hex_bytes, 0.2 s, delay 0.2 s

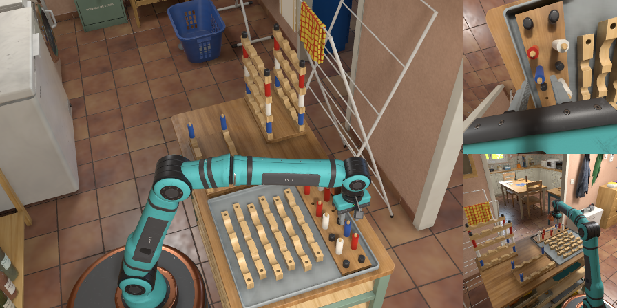R 278 1349 990, 0 100 0, -96 0 -29, 42. Base. Camera 2300, -6 71 70, 100 8 0

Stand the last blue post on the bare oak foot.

7FB7FF8748008008009EE800800800
